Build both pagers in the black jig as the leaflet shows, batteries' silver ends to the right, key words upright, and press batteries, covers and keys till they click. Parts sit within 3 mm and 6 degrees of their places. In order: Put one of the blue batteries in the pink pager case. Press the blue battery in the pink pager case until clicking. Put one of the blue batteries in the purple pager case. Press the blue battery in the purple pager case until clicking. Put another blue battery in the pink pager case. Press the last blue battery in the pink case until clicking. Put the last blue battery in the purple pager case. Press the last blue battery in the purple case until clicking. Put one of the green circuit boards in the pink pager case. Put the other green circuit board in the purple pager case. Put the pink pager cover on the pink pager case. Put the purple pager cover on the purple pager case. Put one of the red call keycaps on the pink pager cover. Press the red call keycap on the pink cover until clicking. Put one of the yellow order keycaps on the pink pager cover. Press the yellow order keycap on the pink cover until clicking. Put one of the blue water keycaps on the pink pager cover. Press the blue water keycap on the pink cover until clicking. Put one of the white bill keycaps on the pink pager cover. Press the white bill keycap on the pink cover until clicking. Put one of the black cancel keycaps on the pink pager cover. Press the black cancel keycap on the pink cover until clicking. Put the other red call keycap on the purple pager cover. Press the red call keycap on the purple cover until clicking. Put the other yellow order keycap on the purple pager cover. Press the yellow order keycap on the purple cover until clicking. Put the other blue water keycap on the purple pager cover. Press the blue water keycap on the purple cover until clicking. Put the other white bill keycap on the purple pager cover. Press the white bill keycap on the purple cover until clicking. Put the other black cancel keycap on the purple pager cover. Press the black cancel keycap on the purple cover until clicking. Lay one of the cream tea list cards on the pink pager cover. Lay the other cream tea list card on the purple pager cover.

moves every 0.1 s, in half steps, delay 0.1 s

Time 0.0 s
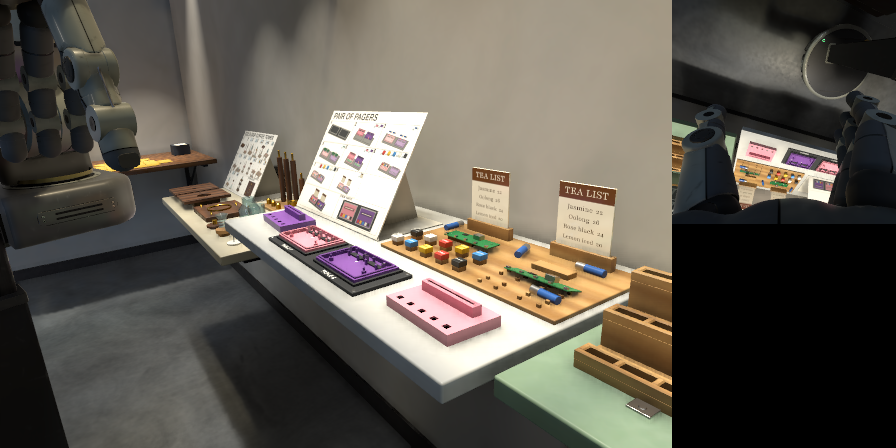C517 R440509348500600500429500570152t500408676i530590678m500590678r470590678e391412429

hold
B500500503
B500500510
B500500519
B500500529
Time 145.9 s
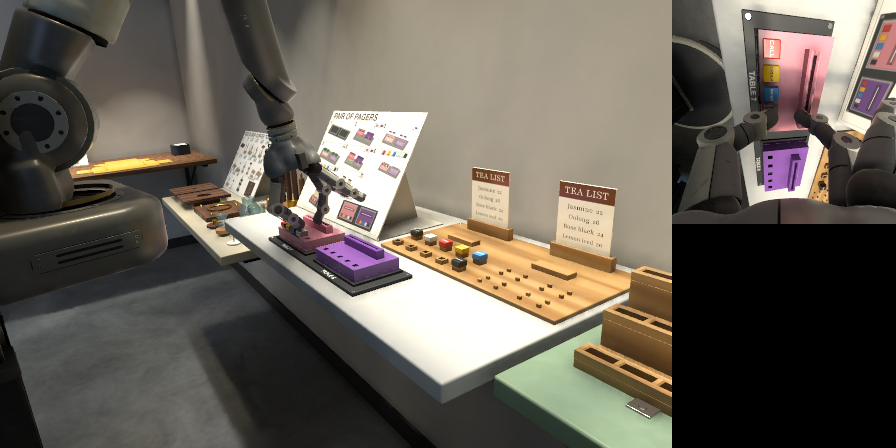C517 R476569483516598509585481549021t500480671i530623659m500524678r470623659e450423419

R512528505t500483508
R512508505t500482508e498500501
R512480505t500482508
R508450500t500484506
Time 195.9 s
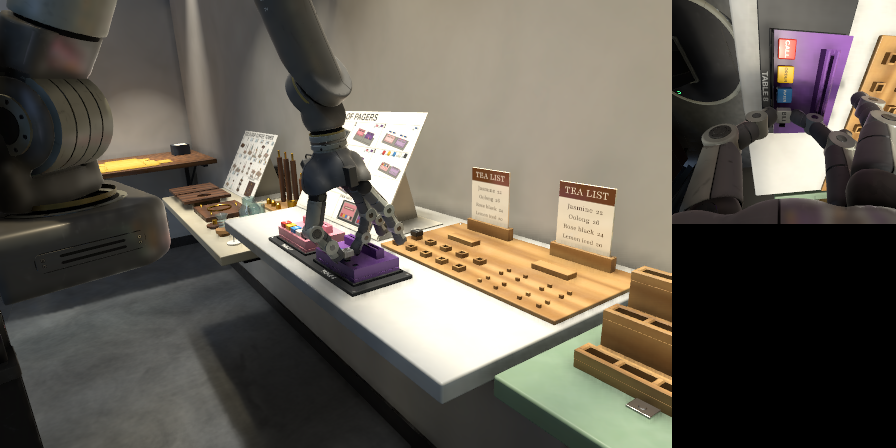C517 R496570440509599505587490548015t500479676i530595676m500518678r470594677e453421392

R500506500
R500504500
hold
hold
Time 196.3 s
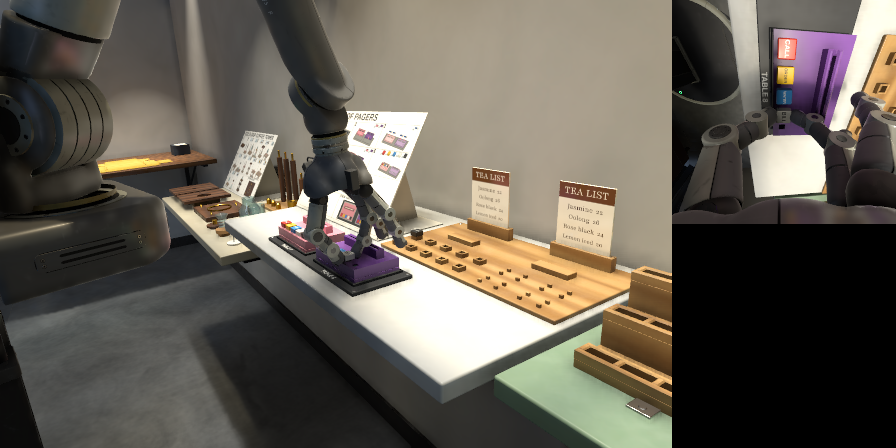C517 R496572440508600505587490548015t500479676i530595676m500518678r470594677e454422393

Rt500503499m500495499
Rt500501500m500499500
R500502500t500498500m500502500
Rt500497500m500503500
Rt500496500m500505500
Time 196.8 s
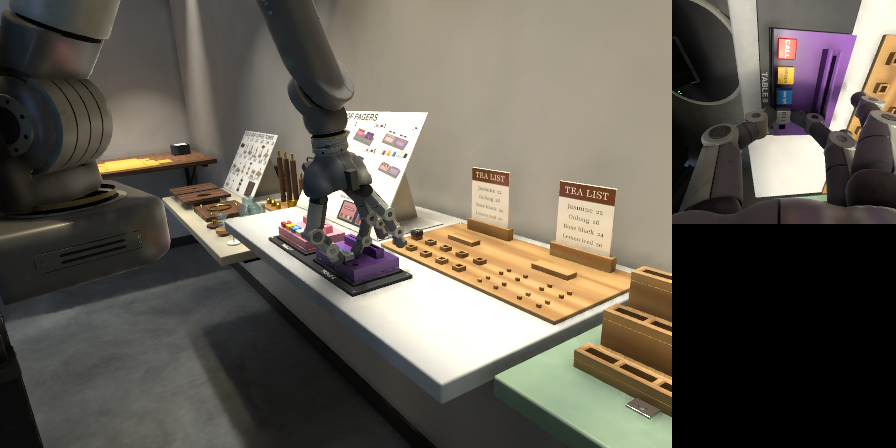C517 R496572440508600505587490548017t500478676i530595676m500518678r470594677e454422393

Rt500495500i500508496m500507501r500509496
Ri500516491m500508501r500517491
Ri500517491m500508501r500517490
Rt500499500i500519488m500507501r500515490
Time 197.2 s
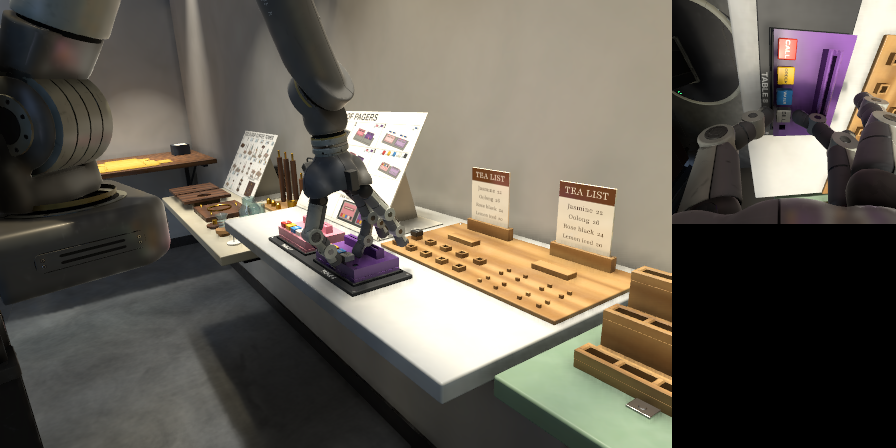C517 R496572440508600505587490548026t500473676i530601673m500522677r470602673e454422393

Ri500515489r500513490
R500488500i500511491m500505501r500512490
R501466502r500509493
R510462506503500495500i500503497m500500501
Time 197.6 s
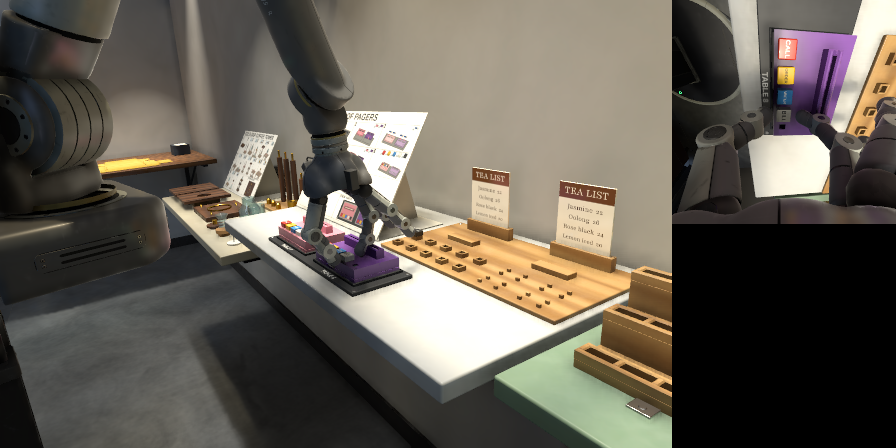C517 R496571440508600505587490548032t500472676i530621660m500528678r470619662e454422392

R527480515508500485500i500502499m500497500r500503498
R530504518510500483500
R518524512506500490500m500497499
R505532503
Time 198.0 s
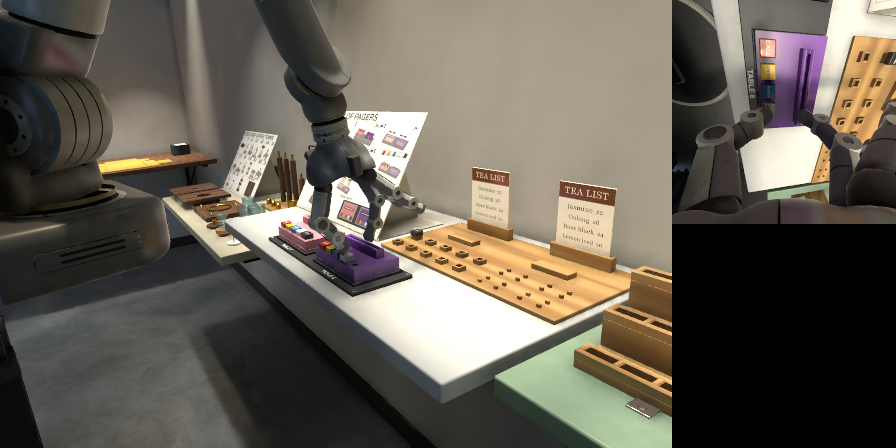C517 R501567443517598509586481548032t500472676i530626656m500527679r470625657e449419393

R504538501
R507540504
R510538506t500494504
Rt500493505
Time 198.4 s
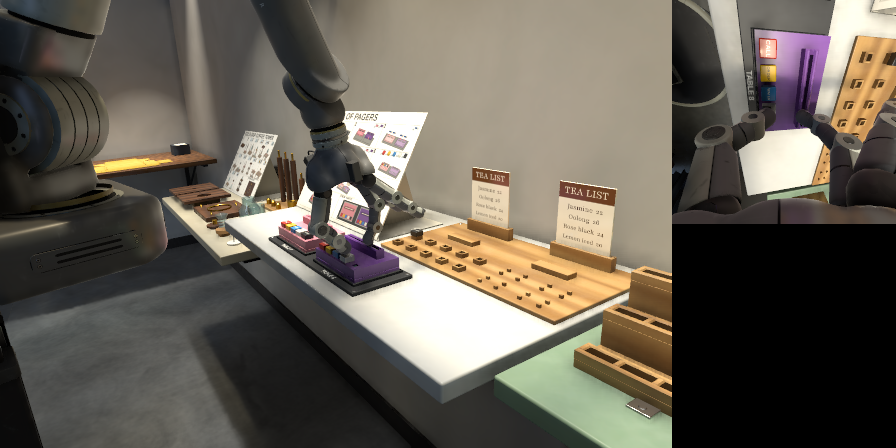C517 R500568442517598509586481548027t500477672i530624658m500527677r470624657e451420394

Rt500492506m500498501
Rt500491506
Rt500490507m500497501
Rt500489507m500497501
R512522505t500488507
R512496505t500487507m500497501
